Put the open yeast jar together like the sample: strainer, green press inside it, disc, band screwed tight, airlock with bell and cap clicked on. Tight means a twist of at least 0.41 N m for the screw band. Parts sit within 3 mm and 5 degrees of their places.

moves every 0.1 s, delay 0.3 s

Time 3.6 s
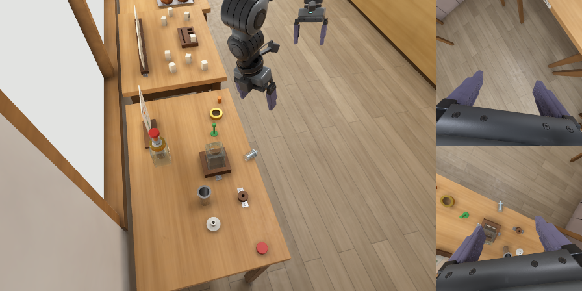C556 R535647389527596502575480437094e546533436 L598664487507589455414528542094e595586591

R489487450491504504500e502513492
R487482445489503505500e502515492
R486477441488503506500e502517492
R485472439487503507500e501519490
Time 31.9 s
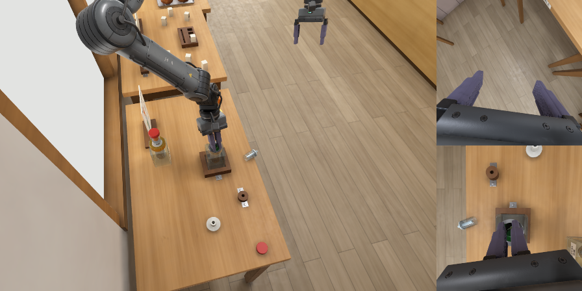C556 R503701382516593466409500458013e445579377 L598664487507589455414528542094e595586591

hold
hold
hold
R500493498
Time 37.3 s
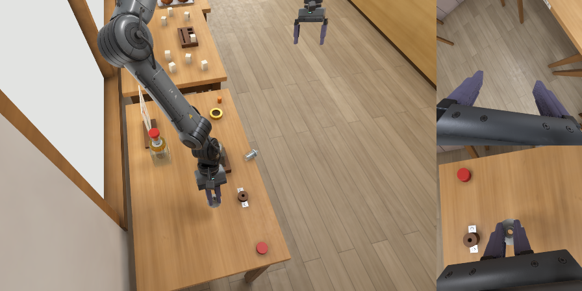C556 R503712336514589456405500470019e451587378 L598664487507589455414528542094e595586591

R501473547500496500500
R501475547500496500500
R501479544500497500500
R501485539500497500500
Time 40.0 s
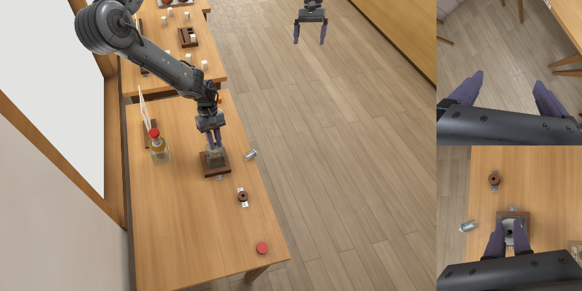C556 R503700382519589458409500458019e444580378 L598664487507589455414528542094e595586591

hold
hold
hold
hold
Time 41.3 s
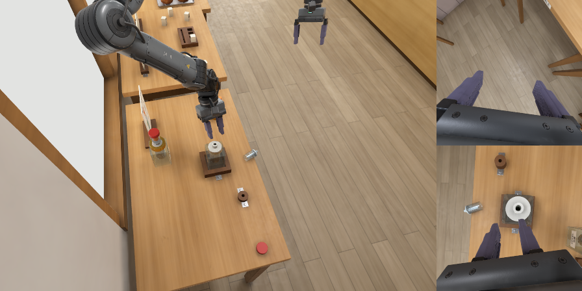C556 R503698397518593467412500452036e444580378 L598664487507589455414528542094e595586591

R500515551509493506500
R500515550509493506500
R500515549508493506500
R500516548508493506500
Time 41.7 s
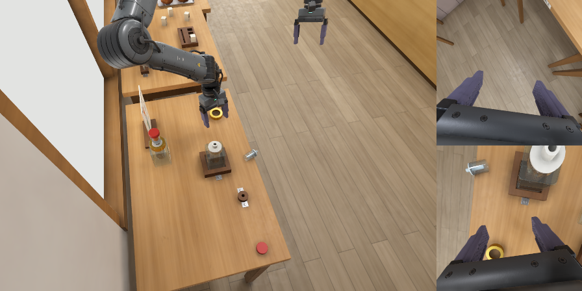C556 R503705419513597482418500442081e451591379 L598664488507589455414528542094e595586591

R500516545507494506500
R499517536505495505500
R499518526504496504500
R499517514
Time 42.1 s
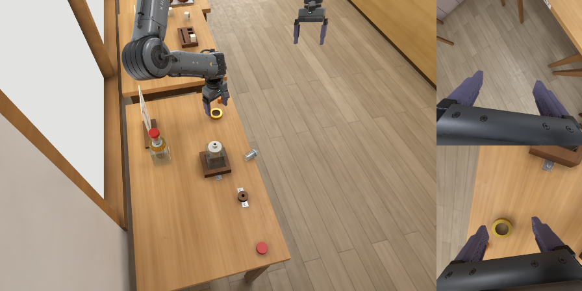C556 R503712440505600495425501434081e460604384 L598664488507589455414528542094e595586591

R500513504
R500507500
hold
hold
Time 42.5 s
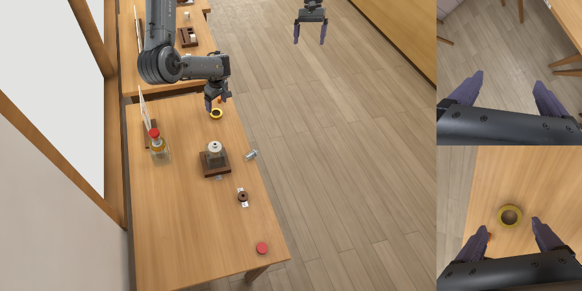C556 R503719450501600499428500431081e465614390 L598664488507589455414528542094e595586591

R501511500501500501500
R501522500
R501524501
R499521500
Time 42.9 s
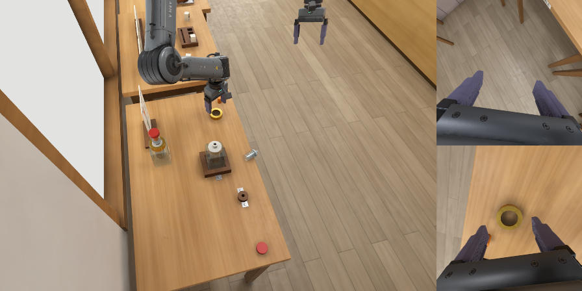C556 R503721450501600500428500431081e465615390 L598664487507589455414528542094e595586591

R499518500
R500515500
R500508500
R500502500
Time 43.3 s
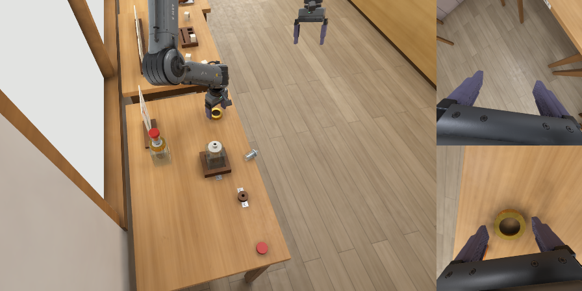C556 R503731450500600500428500431081e467618394 L598664488507589455414528542094e595586591

R500500500
R500500500500500500460
R500500500500500500460
R500500500500500500460
hold
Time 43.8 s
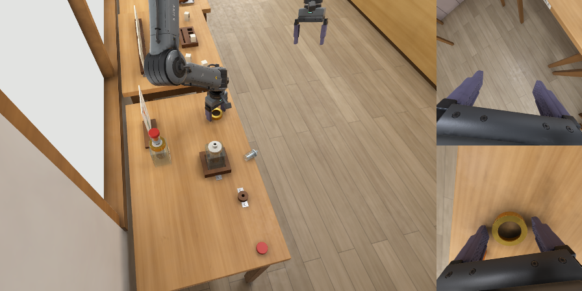C556 R503734450500600500428500431081e467620395 L598664487507589455414528542094e595586591

R500500500500500500460
R500500500500500500490
R500500500500500500490
R500500500500500500490
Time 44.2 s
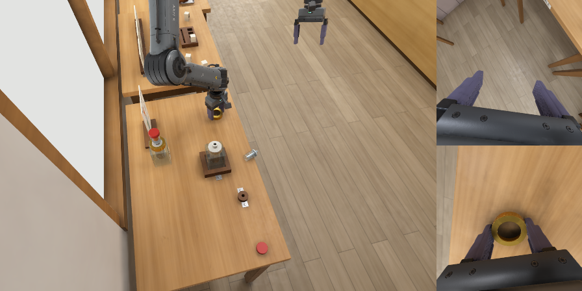C556 R503734450500600500428500431058e467620395 L598664487507589455414528542094e595586591

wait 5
R500489499500499500500
R500477495500496500500
R500470483500487500500
R500468471500478500500
R500469462500471500500
R499471458500467500500
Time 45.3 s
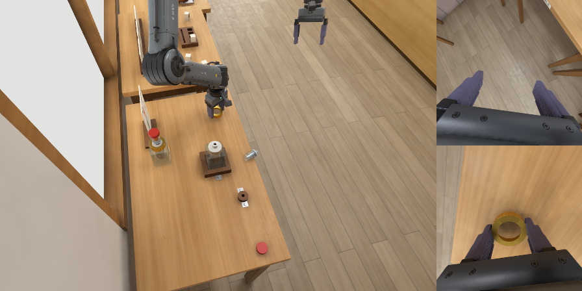C556 R503729449500600500430500429058e467618393 L598664488507589455414528542094e595586591

R499473457500465501500
R499474456500465501500
R500474456500465500500
R499473456500465500500
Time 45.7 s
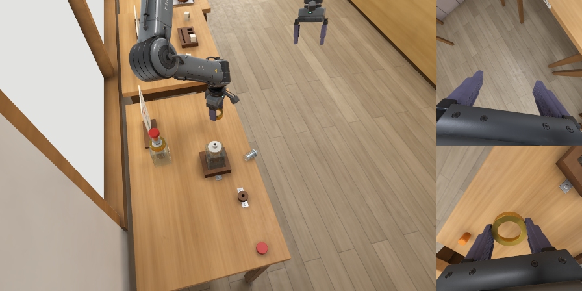C556 R503716434500600500465500406058e463603383 L598664487507589455414528542094e595586591

R499473456500465500500
R499474456500465500500
R500475457500465500500
R500476458500466500500
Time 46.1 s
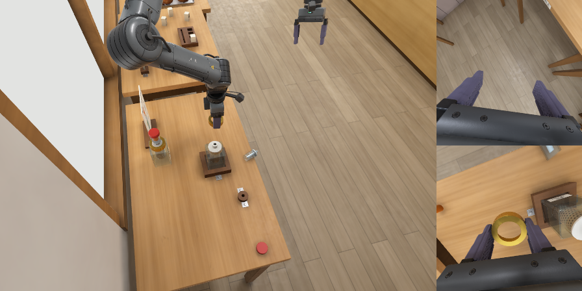C556 R503704414500600500518500402058e456587377 L598664487507589455414528542094e595586591

R499481462500470500500
R499488467500474500500
R500500476500480500500
R500510485500488500500
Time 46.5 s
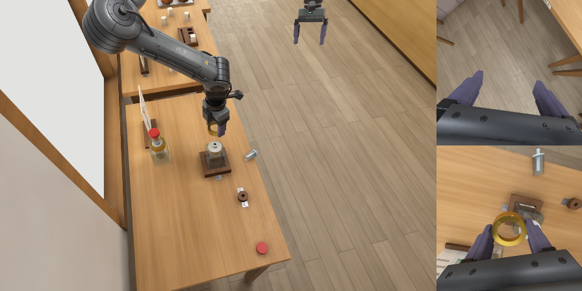C556 R502692395500600500565500424058e448575376 L598664488507589455414528542094e595586591

R500514494500494500500
R500514498
R500509500
hold
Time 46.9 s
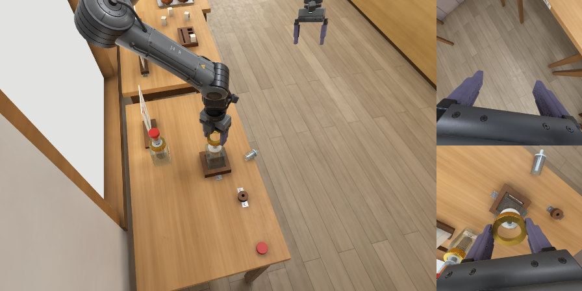C556 R502691384500600500585500447058e447573376 L598664487507589455414528542094e595586591

hold
hold
R500504500499500500500
R500509501
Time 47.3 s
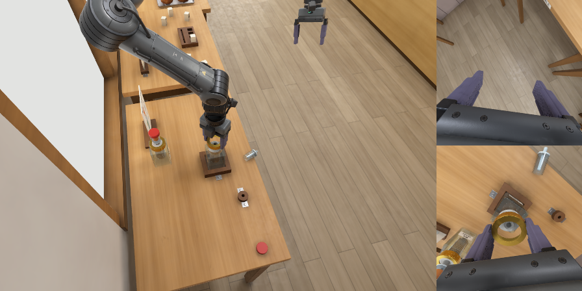C556 R502695384500600500586500449058e448575376 L598664487507589455414528542094e595586591

R500512501
R500511500500501500500
R500509500
R500508500
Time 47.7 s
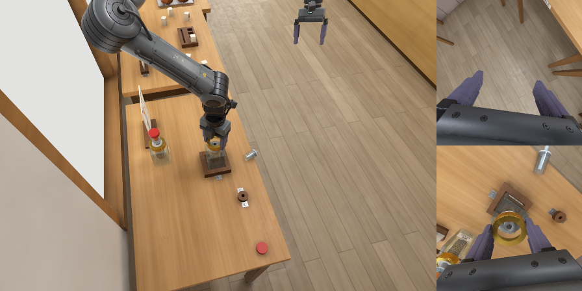C556 R502698384500600499586500449058e449576376 L598664488507589455414528542094e595586591

R500507500
R500506500
R500506500
R500506500
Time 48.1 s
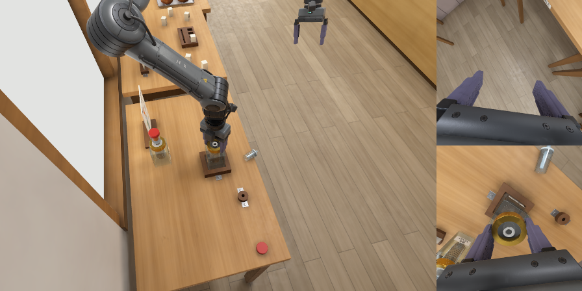C556 R502702384500600499585500448058e451578376 L598664488507589455414528542094e595586591

hold
hold
R500504500500523500500e503500499
R500504500500547500500
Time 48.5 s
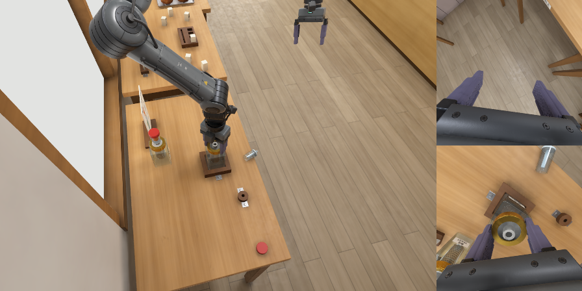C556 R502704384500600500585500448058e452580376 L598664487507589455414528542094e595586591

R500504500500556500500
R500504500499557499500
R500504500499557499500
R500504500500557499500
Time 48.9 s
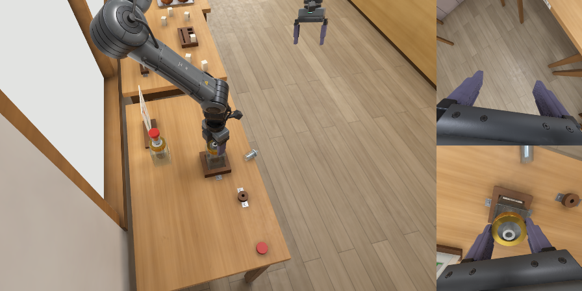C556 R502704384500600500554500416058e452579376 L598664487507589455414528542094e595587591

R500504500499557499500
R500504500499557500500
R500504500499557500500
R500504500499557500500
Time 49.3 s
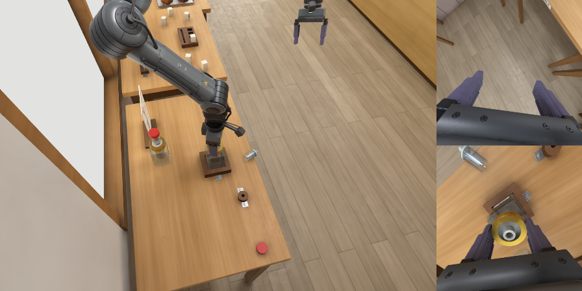C556 R502704384500600500472500404058e451580376 L598664487507589455414528542094e595587591

R500504500499558500500
R500504500499557500500
R500504500499557500500e502501500
R500504500499557500500
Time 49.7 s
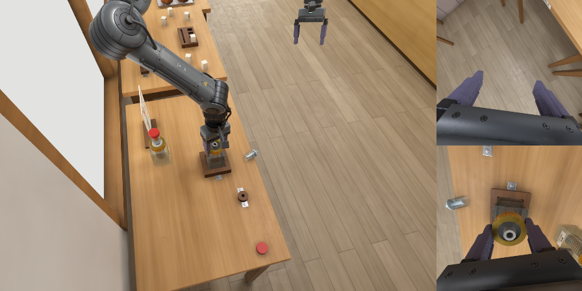C556 R502704384500600500409500458058e451581376 L598664487507589455414528542094e595587591

R500504500499557500500
R500504500499557499500
R500504500500557499500
R500504500500557499500
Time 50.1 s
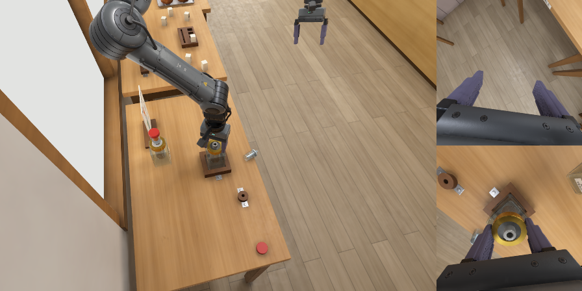C556 R502704384500600500409500541058e451581376 L598664487507589455414528542094e595586591

R500504500499557500500
R500504500499557500500
R500504500499558499500
R500504500499557499500
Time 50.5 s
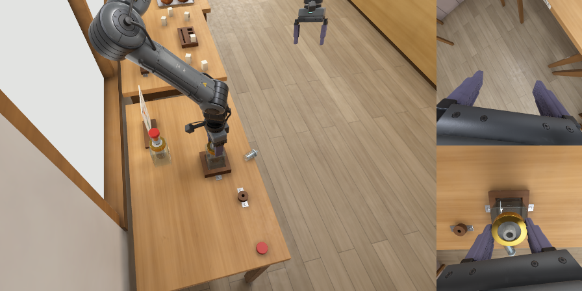C556 R502704384500600500471500596058e450582377 L598664487507589455414528542094e595586591

R500504500499557499500
R500504500499557500500e501502500
R500504500499557500500e501502500
R500504500499553500500e501502500
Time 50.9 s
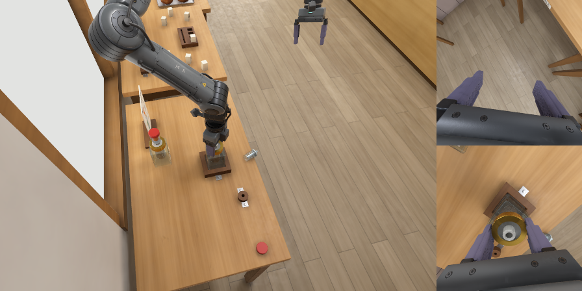C556 R502704384500600500553500585058e449582377 L598664487507589455414528542094e595586591

R500504500499534500500
hold
R500504500499503500500
hold
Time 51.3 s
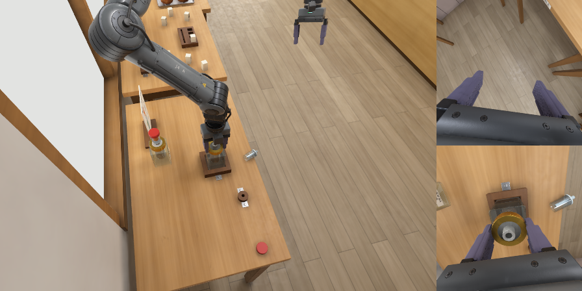C556 R502705384500600500598500522058e449583377 L598664487507589455414528542094e595586591

hold
R500502500499500500514
R500501501500500500500
hold
R501500500499496500500
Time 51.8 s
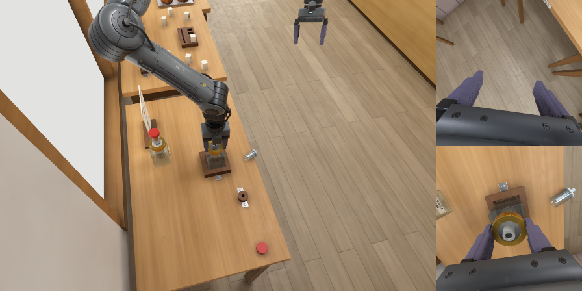C556 R502705384500600500599500517058e449583377 L598664487507589455414528542094e595586591

R500499499499477500500
R500500500500456500500
R500500500500447500500
R500500500500446500500
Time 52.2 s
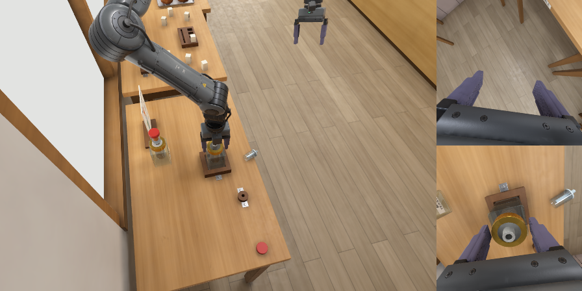C556 R502705384500600500598500519072e449583377 L598664488507589455414528542094e595586591

R500500500500445500500
R500500500500445500500
R500500500500445500500
R500500500500445500500
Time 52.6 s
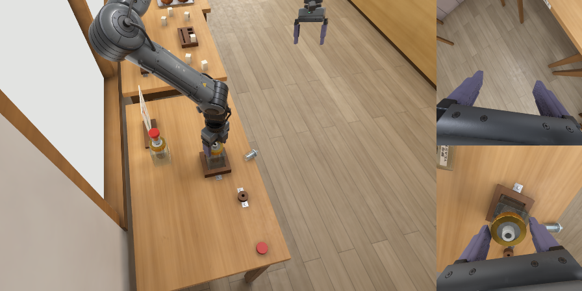C556 R502705384500600500560500580072e449582377 L598664488507589455414528542094e595586591

R500500500500445500500
R500500500500445500500
R500500500500445500500
R500500500500446500500
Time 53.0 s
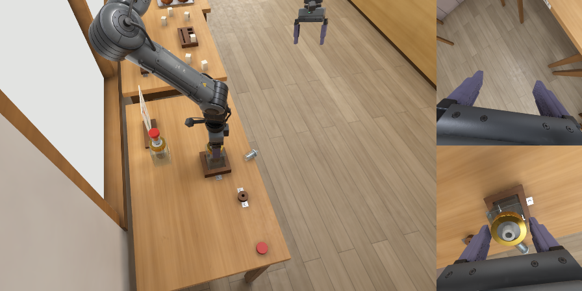C556 R502705384500600500480500598072e450582377 L598664487507589455414528542094e595586591

R500500500500446500500e503498499
R500501500500445500500
R501500500500445500500
R500500500500445500500
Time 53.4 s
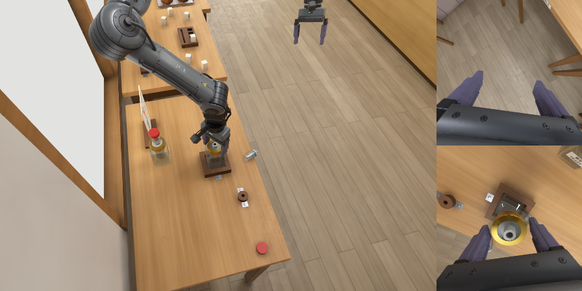C556 R502705384500600500414500551072e450582377 L598664487507589455414528542094e595586591

R500500500500445500500
R499500500500445500500
R500500500500445500500
R500500500500445499500
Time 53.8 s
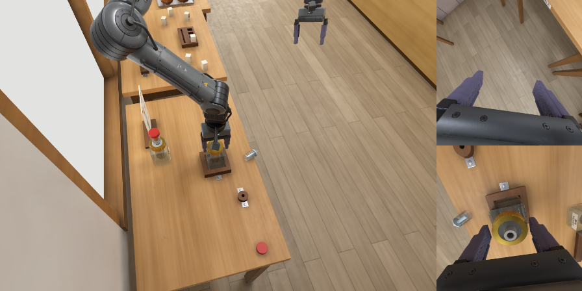C556 R502705384500600500408500460072e451581376 L598664488507589455414528542094e595586591

R500500500500446499500
R500500500500449500500
R500500500500468500500
R500500500500489500500
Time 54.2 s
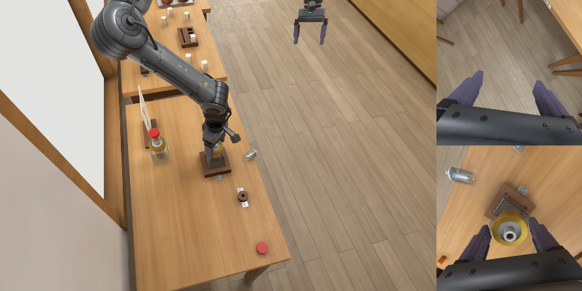C556 R502705384500600500458500409072e451581376 L598664487507589455414528542094e595586591

hold
R500500500500500500460
R500500500500500500460
R500500500500500500460
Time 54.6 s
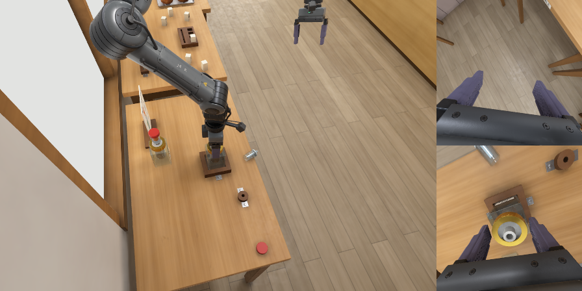C556 R502705384500600500507500400072e451581376 L598664487507589455414528542094e595586591

hold
R500500501500500500460
R500500501500501500490
R500500501500500500490
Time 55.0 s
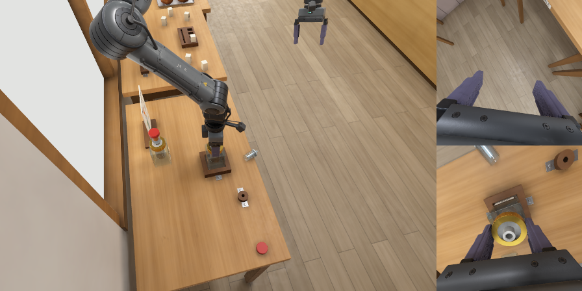C556 R502705384500600500507500400059e451581376 L598664487507589455414528542094e595586591

R501500500500500500490e503498499
hold
hold
hold
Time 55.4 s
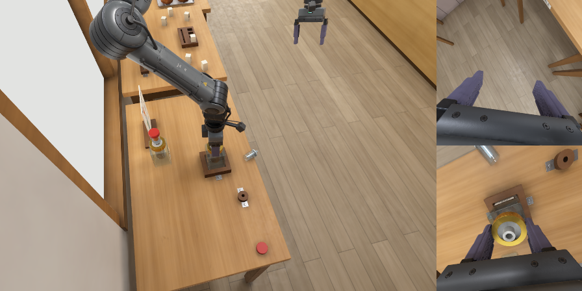C556 R502705384500600500506500400058e452580376 L598664487507589455414528542094e595586591

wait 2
R500501500500522500500
R500501500500545500500
R500501500500553500500
R500501500500553500500
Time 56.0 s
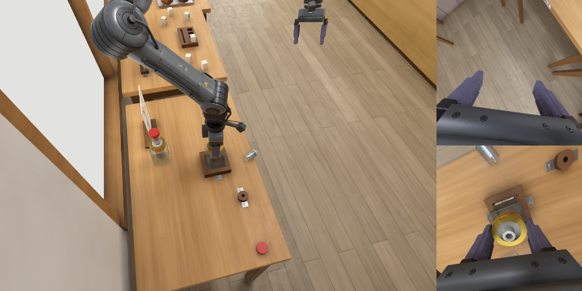C556 R502705384500600500506500400058e452580376 L598664487507589455414528542094e595586591

R500501500500554500500
R500501500500553500500
R500501500500553500500
R500501500500553500500
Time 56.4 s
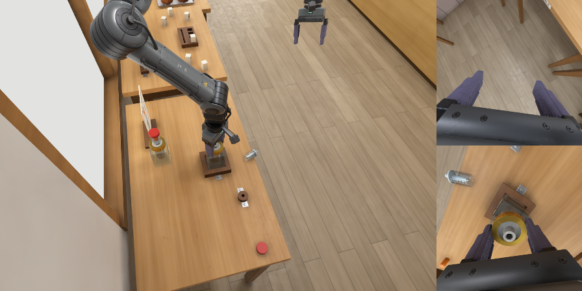C556 R502705384500600500438500422058e451581376 L598664487507589455414528542094e595586591

R500501500500553500500
R500501500500554500500
R500501500500553500500
R500501500500553500500e502499499
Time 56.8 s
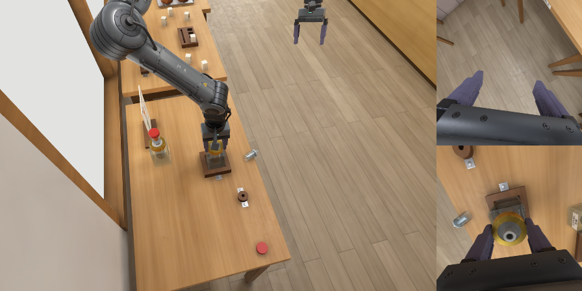C556 R502705384500600500400500502058e450582376 L598664487507589455414528542094e595586591

R500501500500554500500
R500501500500554500500
R500501500500553500500
R500501500500553500500
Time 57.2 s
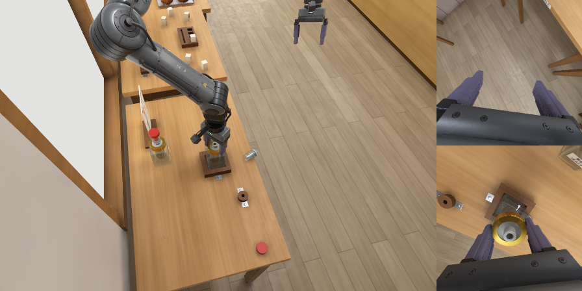C556 R502705384500600500425500566058e451582376 L598664487507589455414528542094e595586591

R500501500500553500500
R500501500500552500500
R500501500500544500500
R500501500500535500500
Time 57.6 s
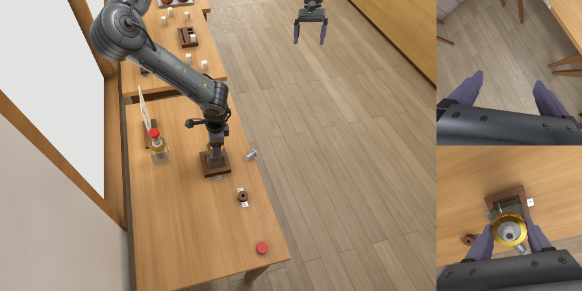C556 R502705384500600500497500600058e450582377 L598664487507589455414528542094e595586591

R500501500500528500500
R500501500500523500500
R500501500500519500500
R501501501500516500500
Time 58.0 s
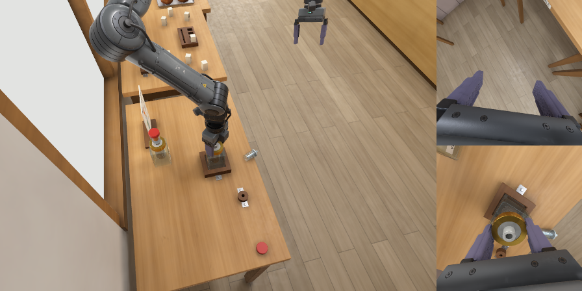C556 R502705384500600500560500580058e450583377 L598664487507589455414528542094e595586591

R501501501500513500500
R500500500500497500500
hold
hold
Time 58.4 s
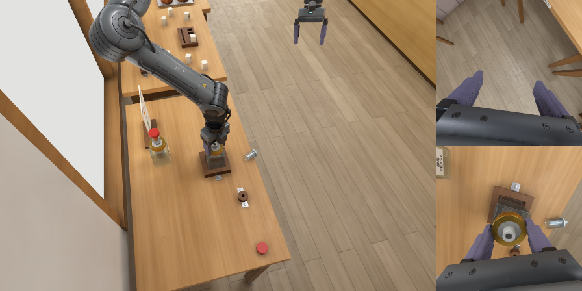C556 R502705384500600500578500563059e449583377 L598664487507589455414528542094e595586591

hold
hold
R500500501500507500500
R500500501500514500500
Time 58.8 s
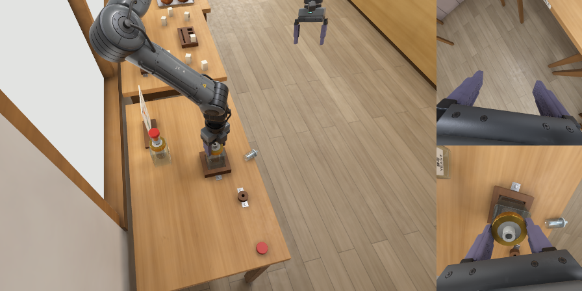C556 R502705384500600500576500565059e449583377 L598664487507589455414528542094e595586591

R500500500500517500500
R500500500500518500500
R500500500500513500500
R500500500500507500500
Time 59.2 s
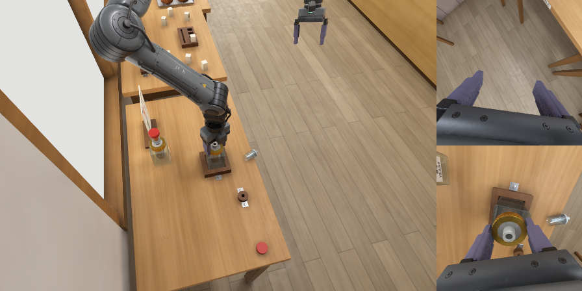C556 R502705384500600500583500556060e449583377 L598664487507589455414528542094e595586591

hold
hold
R500500500500502500518
hold
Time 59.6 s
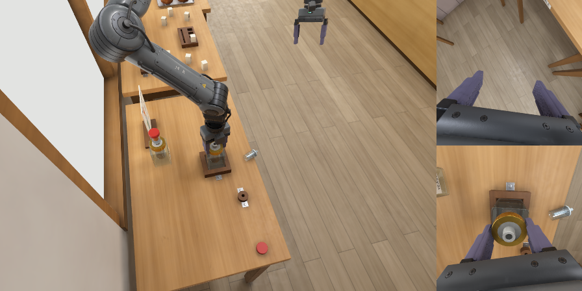C556 R502705384500600500589500545059e449583377 L598664488507589455414528542094e595586591

hold
hold
hold
hold
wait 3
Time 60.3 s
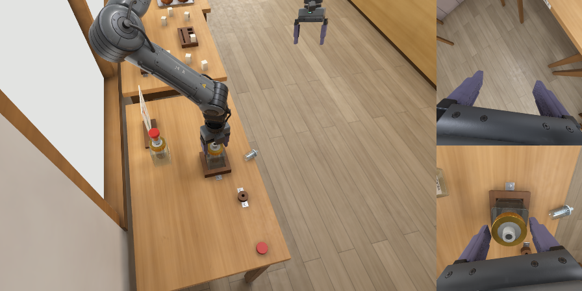C556 R502705384500600500590500544077e449583377 L598664487507589455414528542094e595586591

hold
R500491500500492500500
R500482500501482500478
R501474499501474501500
R503472500501468501500
